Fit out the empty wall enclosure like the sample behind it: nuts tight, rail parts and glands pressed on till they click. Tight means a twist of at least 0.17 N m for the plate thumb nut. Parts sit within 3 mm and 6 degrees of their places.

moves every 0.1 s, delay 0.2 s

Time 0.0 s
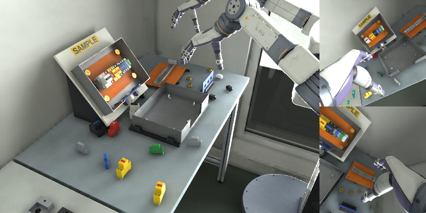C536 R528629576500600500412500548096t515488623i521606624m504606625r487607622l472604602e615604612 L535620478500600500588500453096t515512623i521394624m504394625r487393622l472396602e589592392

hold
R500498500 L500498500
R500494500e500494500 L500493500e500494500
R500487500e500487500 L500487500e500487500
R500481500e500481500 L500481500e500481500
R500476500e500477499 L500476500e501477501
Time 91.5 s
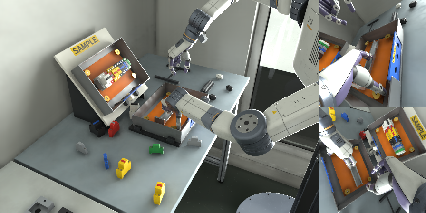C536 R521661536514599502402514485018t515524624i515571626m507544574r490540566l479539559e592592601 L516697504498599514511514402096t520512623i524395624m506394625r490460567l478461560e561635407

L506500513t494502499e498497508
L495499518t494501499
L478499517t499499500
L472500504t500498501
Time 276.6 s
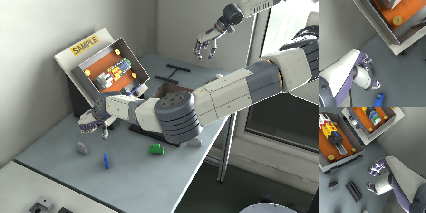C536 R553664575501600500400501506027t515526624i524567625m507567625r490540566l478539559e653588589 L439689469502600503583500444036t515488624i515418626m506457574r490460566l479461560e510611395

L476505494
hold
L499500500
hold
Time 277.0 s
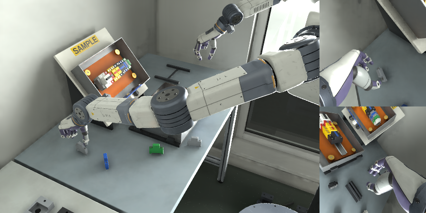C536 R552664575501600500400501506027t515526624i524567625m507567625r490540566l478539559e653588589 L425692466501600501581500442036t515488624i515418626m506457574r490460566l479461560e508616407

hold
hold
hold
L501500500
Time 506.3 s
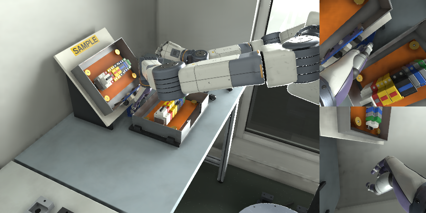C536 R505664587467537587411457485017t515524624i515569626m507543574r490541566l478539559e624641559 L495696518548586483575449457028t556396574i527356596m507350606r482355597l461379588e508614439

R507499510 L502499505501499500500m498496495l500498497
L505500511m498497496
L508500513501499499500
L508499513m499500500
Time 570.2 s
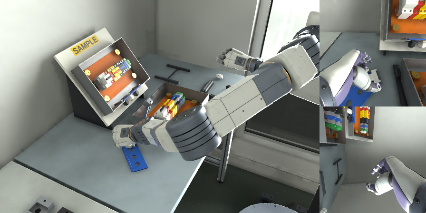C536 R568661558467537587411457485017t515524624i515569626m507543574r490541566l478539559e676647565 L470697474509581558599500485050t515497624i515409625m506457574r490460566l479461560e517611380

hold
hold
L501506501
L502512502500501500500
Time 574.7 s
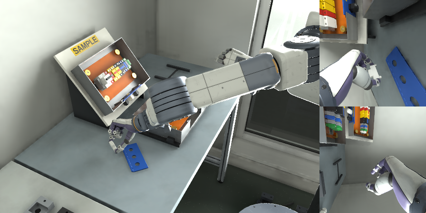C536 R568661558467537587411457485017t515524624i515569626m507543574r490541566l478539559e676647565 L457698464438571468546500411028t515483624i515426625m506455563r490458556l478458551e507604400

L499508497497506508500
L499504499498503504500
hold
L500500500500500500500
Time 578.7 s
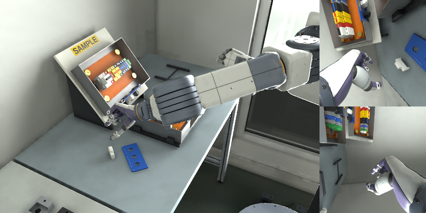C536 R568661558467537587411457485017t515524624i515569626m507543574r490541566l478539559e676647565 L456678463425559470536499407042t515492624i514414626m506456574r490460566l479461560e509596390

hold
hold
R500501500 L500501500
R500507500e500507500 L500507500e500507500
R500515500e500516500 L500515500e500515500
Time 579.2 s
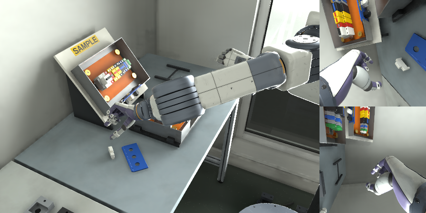C536 R568661558467537587411457485017t515524624i515569626m507543574r490541566l478539559e676647565 L456678463425559470536499407042t515492624i514414626m506456574r490460566l479461560e509596390

R500522500e500522500 L500522500e500522500
R500523500e500523500 L500524500e500523501
R500522500e500522500 L500522500e500522500
R500516500e500518501 L500515500e501518499
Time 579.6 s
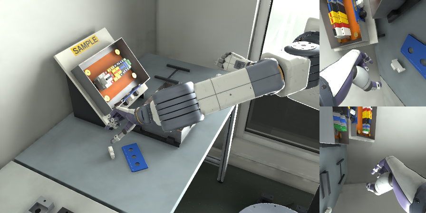C536 R568668558467537587411457485017t515524624i515569626m507543574r490541566l478539559e676655565 L456685463425559470536499407042t515492624i514414626m506456574r490460566l479461560e509604390

hold
hold
L500500500
hold
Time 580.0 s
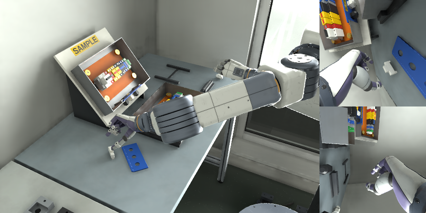C536 R568673558467537587411457485017t515524624i515569626m507543574r490541566l478539559e676660566 L456690463425559470536499407042t515492624i514414626m506456574r490460566l479461560e509609390

hold
R512502489 L498501499503500493500t501508500i501492500
R525504477 L497502499505500487500
R532504471 L497501498507500484500t500506500
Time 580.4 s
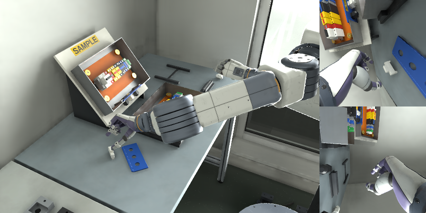C536 R569673558467537587411457485017t515524624i515569626m507543574r490541566l478539559e677660565 L456691463426560470536499407042t515493624i514414626m506456574r490460566l479461560e509608389

R529503474e515505491 L498501498507500483500i500499500
R517502484 L497501499507499483500
L496501499507499483500
L496501499507500483500e501495497
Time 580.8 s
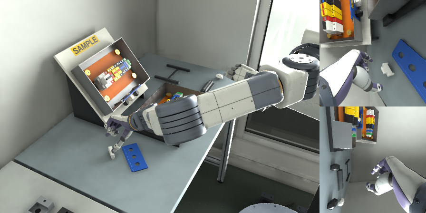C536 R580674547467537587411457485017t515524624i515569626m507543574r490541566l478539559e682662561 L455692462440576476536499407053t515500624i515407626m506456574r490460566l479461560e511606386

L497501498507500483500e501495497
L498500499507500484500e499496501
L497500499507499484500e498496503
R500501500 L497502499507499485500
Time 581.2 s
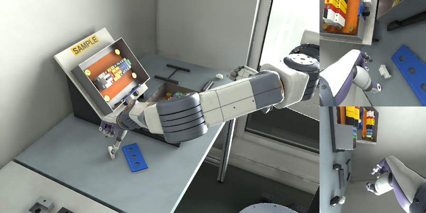C536 R581675546467537587411457485017t515524624i515569626m507543574r490541566l478539559e683662561 L455693462461591484536499407053t515500625i515407626m506456574r490460566l479461560e511604385

L497502499506499485500e500503502
L496501499506500485500
L497503498507500484500
L498502499506500487500
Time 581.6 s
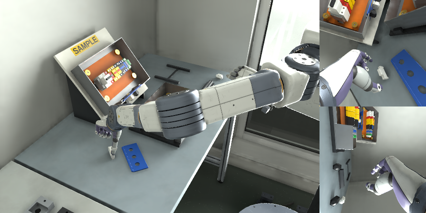C536 R581675546467537587411457485017t515524624i515569626m507543574r490541566l478539559e683662561 L454693462482598492537499407053t515500625i515407626m506456574r490460566l479461560e511603386

L500501500504500493500
hold
hold
hold
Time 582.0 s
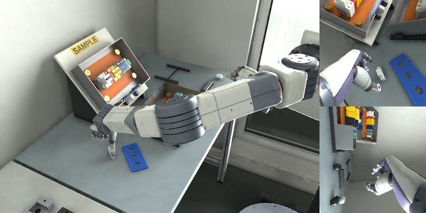C536 R581675546467537587411457485017t515524624i515569626m507543574r490541566l478539559e683662561 L454694462499600500537500407053t515500625i515407626m506456574r490460566l479461560e510607387

L501502500500501499500
L502504501
L502503501500501500500
hold
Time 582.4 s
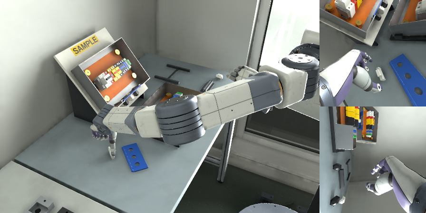C536 R581675546467537587411457485017t515524624i515569626m507543574r490541566l478539559e683662561 L454694462500600500537500407053t515500625i515407626m506456574r490460566l479461560e510607387

hold
L500511500t500495500i500505500
L500522500t500489500i500511500
L500522500t500489500i500511500
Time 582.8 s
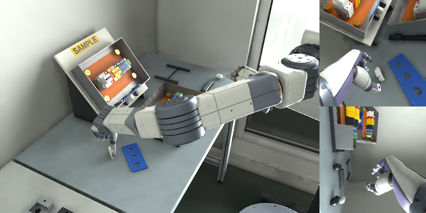C536 R581675546467537587411457485017t515524624i515569626m507543574r490541566l478539559e683662561 L455695462500600500536500407053t515500625i515407626m506456574r490460566l479461560e510608387

L500513499t500489500i500511500
L501505500t500490500i500511500
Lt500491500i500506500
L500500500t500497500
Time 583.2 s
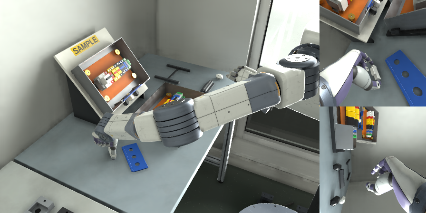C536 R581675546467537587411457485017t515524624i515569626m507543574r490541566l478539559e683662561 L455703462500600500536500407035t515488625i515420626m506456574r490460566l479461560e510611389

Lt501496499i501509498r500500499l500500499
Lt502488498i502518497m500500497r500500497l500500497
L500497500t502480496i503523495l501500497
L500481500500498500500i502520495m500500497r500500497
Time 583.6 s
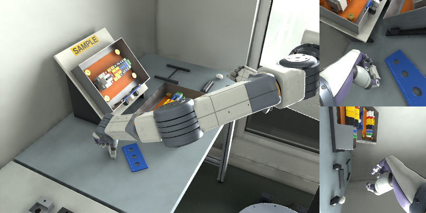C536 R581675546467537587411457485017t515524624i515569626m507543574r490541566l478539559e683662561 L455703462500600500536500407028t515484625i515424626m506457574r490460566l479461559e510612389

L500463501500496500500t501476495i502522494m500500497r500500497l501499497
L503450504500494500500m500500497
Re501500500 L508448508500492499500m500500497r500500497l500500498e506476486
L516453519500491499500t502478495m500500497r500499497l500500498
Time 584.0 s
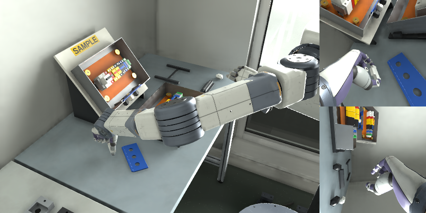C536 R581675546467537587411457485017t515524624i515569626m507543574r490541566l478539559e683662561 L454695462500600500539500408027t515484624i515427625m506456570r490460562l479461556e510608387

L525464530499491500500
L532478539499491500500m500500497r500499498l500499498
L535489543500491500500
L536495544500492499500t502477496m500499498r500499498
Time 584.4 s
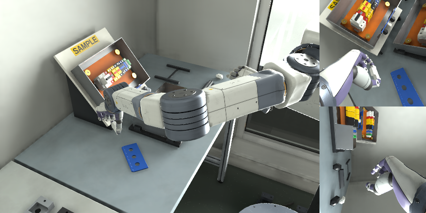C536 R581675546467537587411457485017t515524624i515569626m507543574r490541566l478539559e683662561 L463675471500600500551500414027t515484624i515427625m506456566r490459558l479460553e512598384

L537497544500492499500e488494528
L537497545501491500500m500499499r499499499l500499499e487495534
L537496545501491500500e488497538
Re500499501 L537497544500491500500e488498543
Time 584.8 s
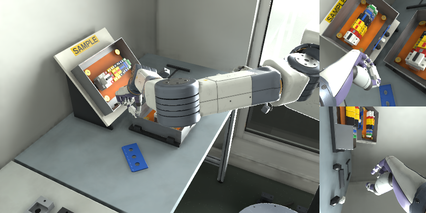C536 R581675546467537587411457485017t515524624i515569626m507543574r490541566l478539559e683662561 L476673487500600499560499420028t515484624i515427625m506456563r490458556l478459552e508597392

L538497545500491500500e490499549
L537496545500491499500e492498551
L537498544500491499500e496499556
L537496545500491500500
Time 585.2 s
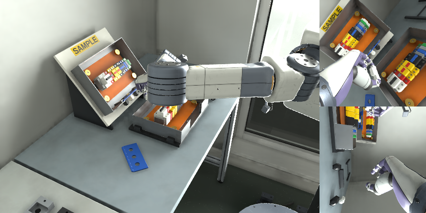C536 R581675546467537587411457485017t515524624i515569626m507543574r490541566l478539559e683663561 L492671506500600500570500428028t515484624i515427625m506455563r490458556l478458551e503595410

L538498544500491500500
L537498544500491500500
L537503543500492500500e512503559
L533516539500492500500
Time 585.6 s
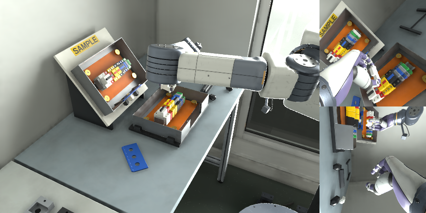C536 R581675546467537587411457485017t515524624i515569626m507543574r490541566l478539559e683663561 L508670525500600500578500438028t515484624i515427625m506455563r490458556l478458551e503596433

L526530532500492501500
L516539519500492500500
L506537507500494500500e509523518
L500523500e504512507
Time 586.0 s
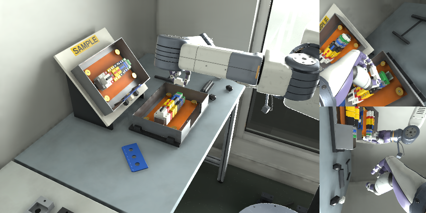C536 R581675546467537587411457485017t515524624i515569626m507543574r490541566l478539559e683662561 L523678542500600500586500449028t515484624i515427625m506455563r490458556l478458551e511604459

L500508499
hold
hold
L499504497500499500500
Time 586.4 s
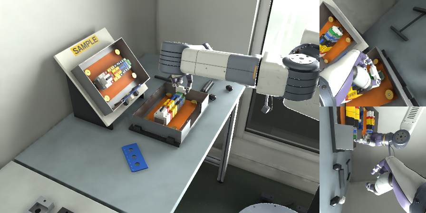C536 R581675546467537587411457485017t515524624i515569626m507543574r490541566l478539559e683662561 L524687543500600500588500453028t515484624i515427625m506455563r490458556l478458551e512607461

L499508495
L499513495499499500500
L499514497
L499513498
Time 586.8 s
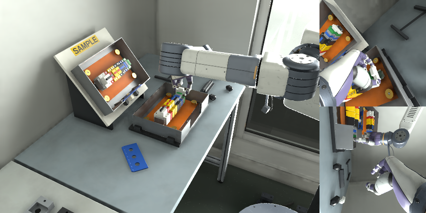C536 R581675546467537587411457485017t515524624i515569626m507543574r490541566l478539559e683662561 L523689541500600500589500454028t515484624i515427625m506455563r490458556l478458551e512609460

L500511499
L500511500
R500500500 L500514499e502506502
L500513499e502503503
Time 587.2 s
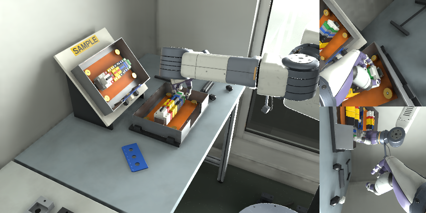C536 R581675546467537587411457485017t515524624i515569626m507543574r490541566l478539559e683662561 L523693541500600499589500454028t514484624i515427625m506455563r490458556l478458551e512612461

Le501503501
hold
hold
L500503499t501488498i501511498
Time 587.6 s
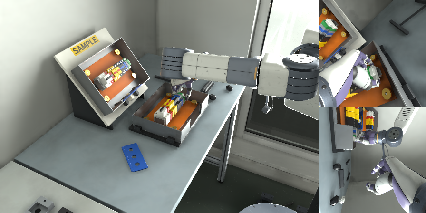C536 R581675546467537587411457485017t515524624i515569626m507543574r490541566l478539559e683662561 L523695541500600499589500454028t514484624i515427625m506455563r490458556l478458551e512612461

L499495499t501500500i500501500
L498475498500503500500t500502500i500498500
L496455494500507500500t500504500i500497500e489470482
L490452480501509500500t500509500i500489500m500501503r500501502l500501501e484465468
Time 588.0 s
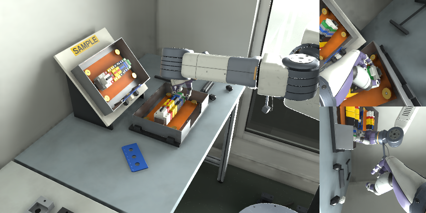C536 R581675546467537587411457485017t515524624i515569626m507543574r490541566l478539559e683662561 L523694541500600499589499454029t514485624i515426625m506455563r490458556l478458551e512612461

L483465466500510500500i500488500m500501507r501503503l501503503
L476484457500511500500t500505500m500502507r500501506l501502505
L472498453500511500500m500500506r500501504
L471504451500510500500m500500504r500500503l500500502e492496437
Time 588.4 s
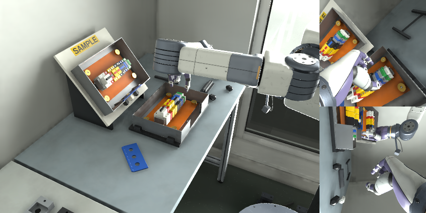C536 R581675546467537587411457485017t515524624i515569626m507543574r490541566l478539559e683662561 L518676531499600500581500442043t514494624i515415625m506456568r490460559l478461553e505599442

L473505451500510499500m500499503r500500502l500500502e497494438
L474506451500510499500m500500502r500500502
L472506451500510500500r500500502l501500502
L472507451500511500500r500500502
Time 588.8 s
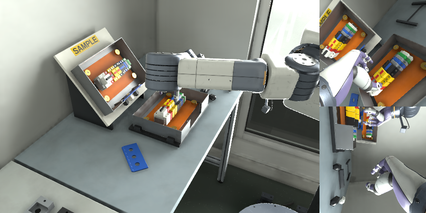C536 R581675546467537587411457485017t515524624i515569626m507543574r490541566l478539559e683662561 L507678513500600500573500431045t514494624i515413625m506457573r490460563l478461556e502598422

L471506451500511500500r500500502l500500502
L472507451500510500500
L473507451500510500500l500500501e521506451
L472506451500510500500e521510455
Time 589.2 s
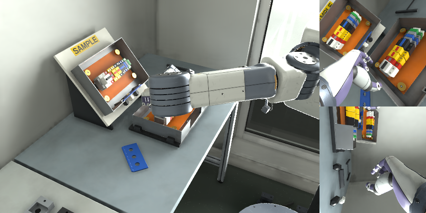C536 R581675546467537587411457485017t515524624i515569626m507543574r490541566l478539559e683661561 L495680492500600500561500421045t514494624i515413625m506457574r490460565l479461559e506598397

L472508452500510500500
L472513453500511500500t501499500
L475520457500511500500
L483529471500509501500
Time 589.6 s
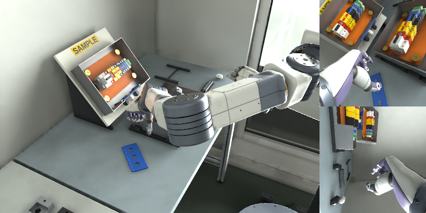C536 R581675546467537587411457485017t515524624i515569626m507543574r490541566l478539559e683662561 L483683472500600500549500413045t514494624i515413625m506457574r490460566l479461560e515601378

L491534485499507501500
L497525495499505500500
hold
L500500500
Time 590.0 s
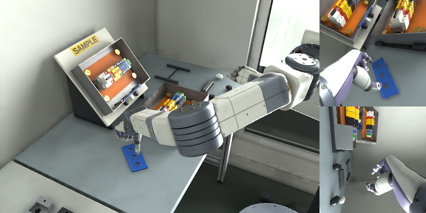C536 R581675546467537587411457485017t515524624i515569626m507543574r490541566l478539559e683662561 L476695459500600500537500407044t515494624i515413625m506457574r490460566l479461560e517603375

hold
hold
L501511500
L502521500
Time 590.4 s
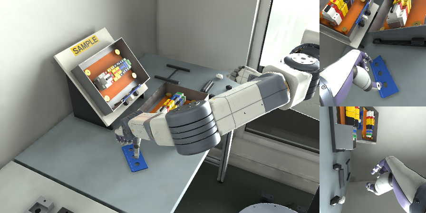C536 R581675546467537587411457485017t515524624i515569626m507543574r490541566l478539559e683662561 L475697458500600500536500407044t515494624i515413625m506457574r490460566l479461560e516604376

L502521500
L501514500
L500508500
L500505500
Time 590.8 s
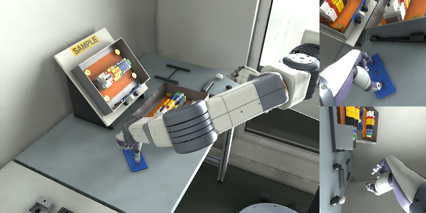C536 R581675546467537587411457485017t515524624i515569626m507543574r490541566l478539559e683662561 L476703458500600500535500407044t515494624i515413625m506457574r490460566l479461560e515605379

L500502500
hold
hold
L504501497500501499500i500499500
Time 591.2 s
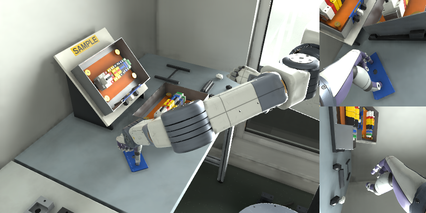C536 R581675546467537587411457485017t515524624i515569626m507543574r490541566l478539559e683662561 L476705458500600500536500407044t515494624i515413625m506457574r490460566l479461560e514606380

L509501494500503499500
L517501489500506499500t500501500
L524501485501508499500
L532501482501510499500
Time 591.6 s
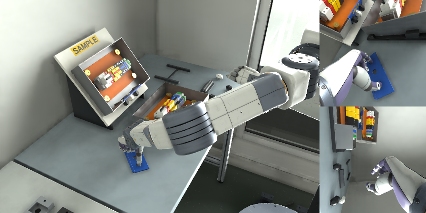C536 R581675546467537587411457485017t515524624i515569626m507543574r490541566l478539559e683662561 L478705457500600500533500405044t515493624i515412625m506457574r490460566l479461560e515606378

L538501481500512498500i500501500
L541502483500513498500
L542501485501513497500
L543501489501513497500
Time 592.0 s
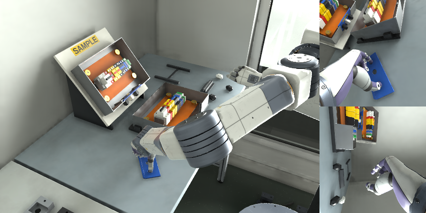C536 R581675546467537587411457485017t515524624i515569626m507543574r490541566l478539559e683662561 L492705449502600500518500402044t515493624i515412625m506457574r490460566l479461560e521606370

L544501493500513497500t501501500
L544502499500512496500
L544501504500511496500
L544501511500510495500t502500500
